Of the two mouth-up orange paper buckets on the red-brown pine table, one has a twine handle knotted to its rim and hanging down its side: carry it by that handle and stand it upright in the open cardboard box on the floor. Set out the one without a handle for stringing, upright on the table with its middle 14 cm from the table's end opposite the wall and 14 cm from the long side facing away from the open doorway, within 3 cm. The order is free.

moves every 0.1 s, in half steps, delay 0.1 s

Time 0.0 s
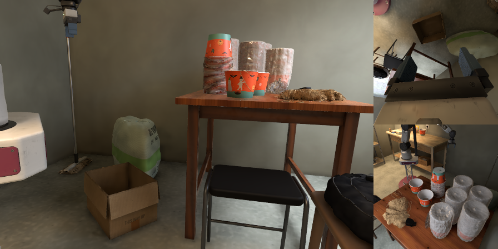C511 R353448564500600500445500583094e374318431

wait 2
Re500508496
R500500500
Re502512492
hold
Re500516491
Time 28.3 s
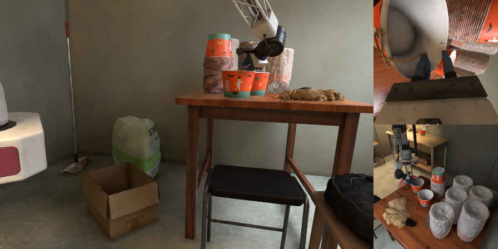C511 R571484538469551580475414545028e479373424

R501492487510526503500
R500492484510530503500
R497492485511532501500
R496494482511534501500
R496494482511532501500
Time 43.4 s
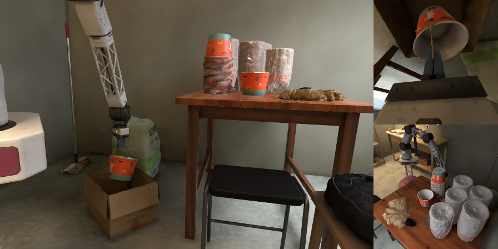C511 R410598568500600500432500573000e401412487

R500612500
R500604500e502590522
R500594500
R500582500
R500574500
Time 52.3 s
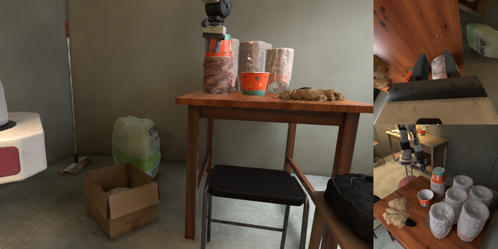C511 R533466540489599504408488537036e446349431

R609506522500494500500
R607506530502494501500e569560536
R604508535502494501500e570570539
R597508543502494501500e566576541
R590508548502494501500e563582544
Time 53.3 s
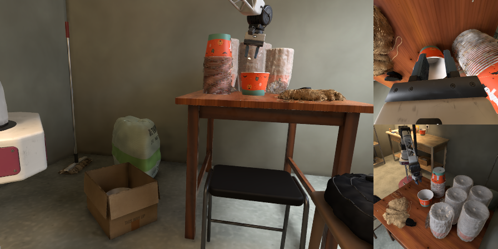C511 R583470559486599503405485527036e481385452

R555506545500496500500e543568538
R551508540502496501500e541568534
R547506535e538564530
R544506532500498500500e536566529
R544506532501496498500e535570528
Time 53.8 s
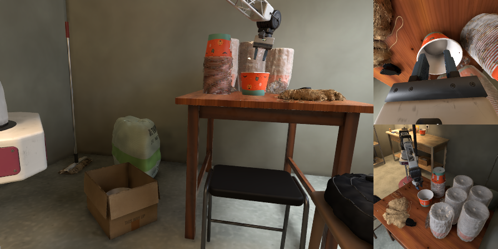C511 R597472570485599503404484523036e492403462

R537506528e530572524
R529504523502498501500e525568521
R524504518
R524504518500498500500
R526502519e525544521
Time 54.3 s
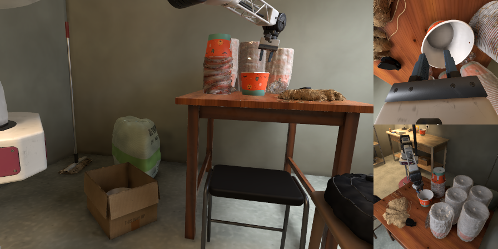C511 R606473577484599503404484521036e500421468

R524504518500498500500e525542521
R520502513e519540515
R513504510
R510502508
R510500508
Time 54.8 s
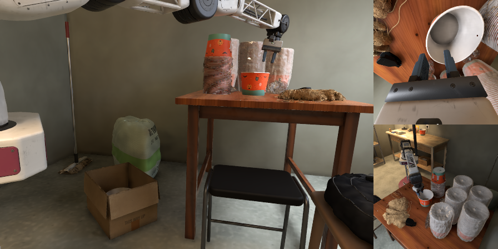C511 R612473581484599503403484520036e506432473

R511502509
R510502508e513548510
R506504506500498500500e511544509
R503500502e507530504
Re503516502
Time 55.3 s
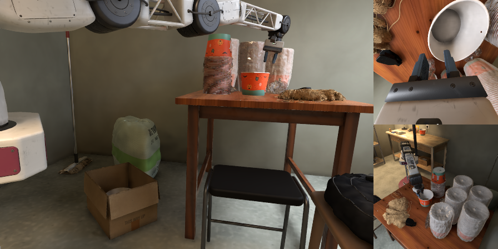C511 R614473583485599503403484519036e509444476

hold
hold
hold
hold
R500504500
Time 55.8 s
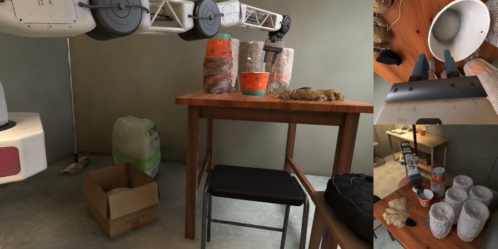C511 R614474583484599503403484519036e509446476

hold
hold
hold
hold
R503506499502504501500e498466495
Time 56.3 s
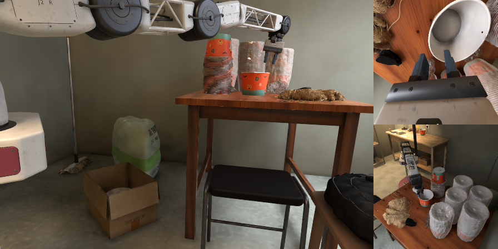C511 R614474583484599503403484519036e509447476

R502510497502508501500e494432490
R500510491500512500500e492416486
R500520488500518500500e491420483
R500526484500526500500
R501532482500530500500
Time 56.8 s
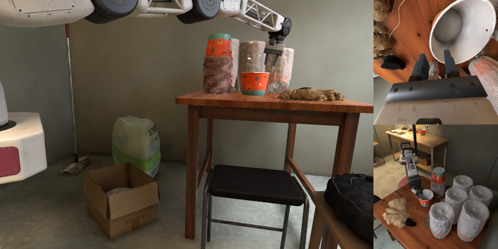C511 R615478581484599505406483530036e508431473

R501532482500530500500
R499538486500524500500
R498540492500518500500
R497542498500510500500
R495544502
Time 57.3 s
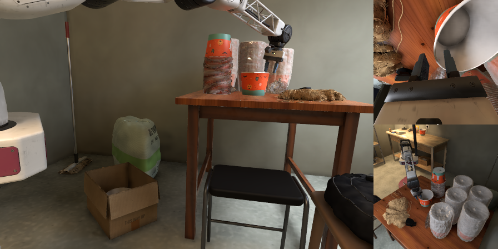C511 R614488577486599508415483550036e506420469

R494536503
R496528503
R496516503
R499506502
hold
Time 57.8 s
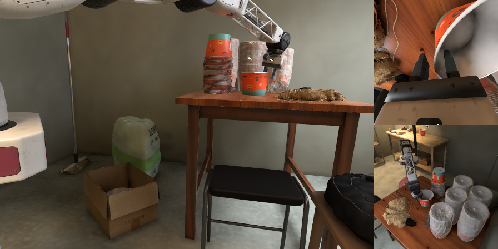C511 R613495578486599508415483550036e506422470

R500500500500500500497
hold
hold
hold
hold
R500500500500500500497
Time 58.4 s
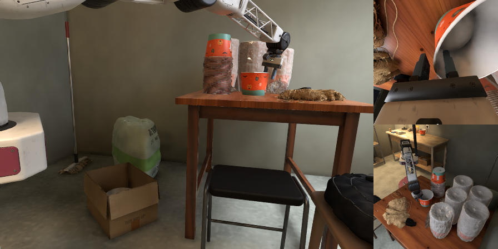C511 R613495578486599508415483550033e506422470

hold
R500500500500500500497
hold
R500500500500500500497
hold
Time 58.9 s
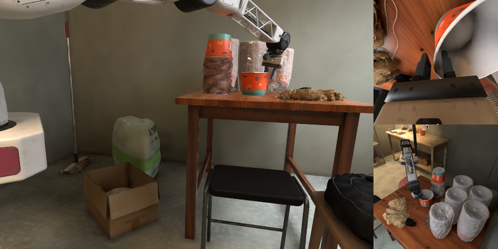C511 R613495578486599508415483550023e506422470

R500500500500500500497
hold
R500500500500500500497
hold
R500500500500500500497
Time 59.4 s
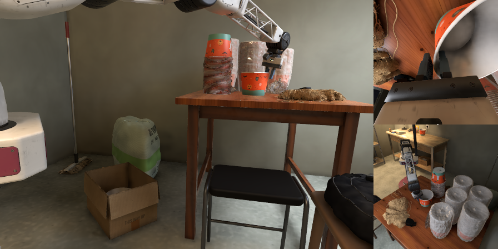C511 R613495578486599508415483550018e506422470

hold
R500500500500500500497
hold
R500500500500500500497
hold
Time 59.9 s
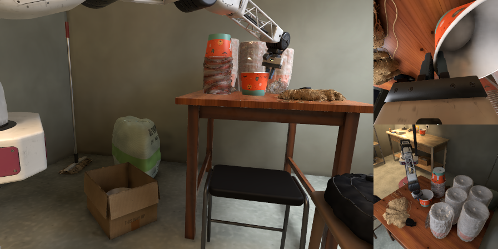C511 R613495578486599508415483550007e506422470

R500500500500500500497
hold
hold
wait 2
R501480498500500500508
R497460494
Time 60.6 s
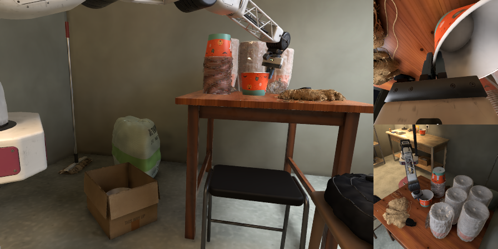C511 R613495578485599509415483550006e506422470

R488448473e487416479
R477456446e479378463
R469472423e474362451
R463490415e474372449
R458500410
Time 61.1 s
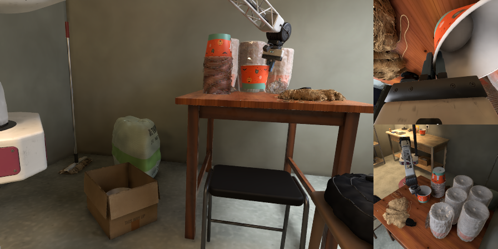C511 R609485568486599509415483550006e502399463

R453498412
R441498417
R428498423
R420500430
R414498436
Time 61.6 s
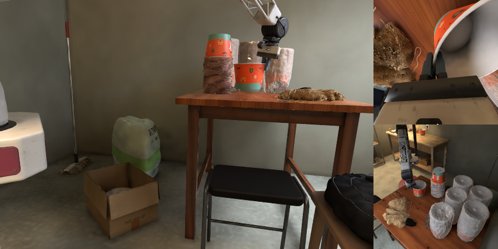C511 R594485546486599509415483550006e492371450

R409498445
R405498452
R403500457
R402500459
R402498462
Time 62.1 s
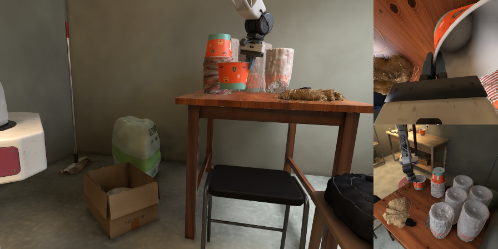C511 R570485531486599509415483550006e478352440

R403500460
R416508465
R435522473
R460532485
R482534492
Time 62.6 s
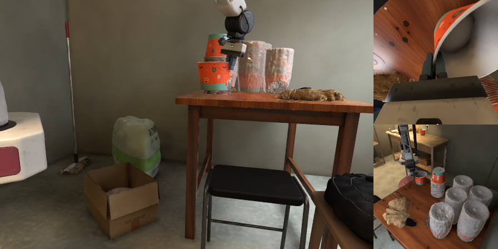C511 R547487521486599509415483550006e465340434

R497532498
R500528500
R500520500
hold
hold
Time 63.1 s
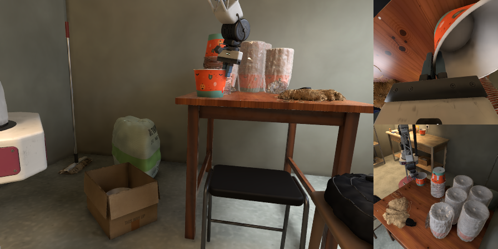C511 R545495520485599508415483550006e466343436

R500500500500500500529
hold
hold
hold
hold
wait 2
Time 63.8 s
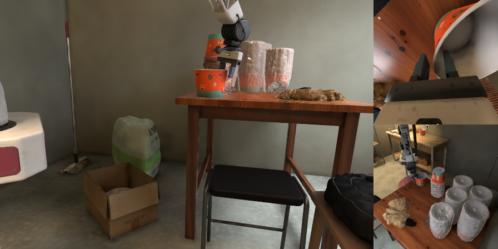C511 R545495520485599509415483550035e466343436

R503484499
R505462498
R508438498
R506422497
R504408497
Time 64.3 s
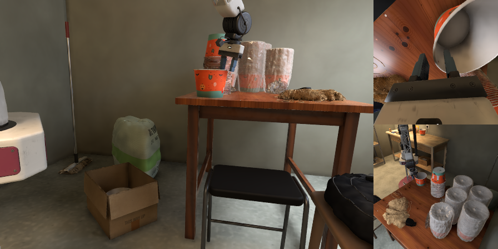C511 R546486520485599509415483550035e464340433

R501406498
R501422498
R502442501
R500470500
hold
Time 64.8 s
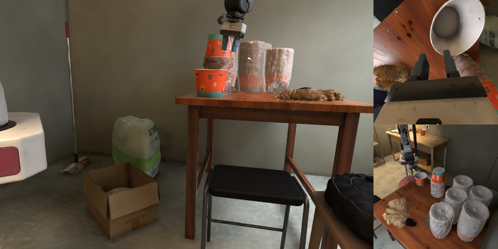C511 R546466520486599509415483550035e457332427

hold
hold
hold
hold
hold
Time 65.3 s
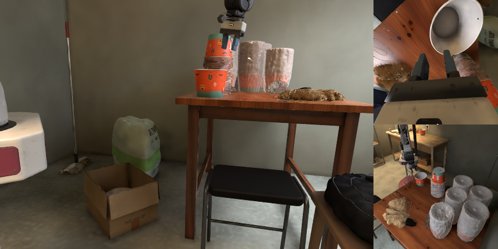C511 R546465520485599509415483550035e457331426

hold
hold
hold
hold
hold
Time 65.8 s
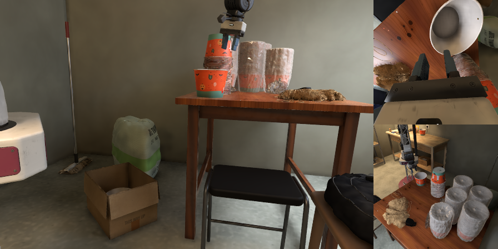C511 R546465520485599509415483550035e457331426

done
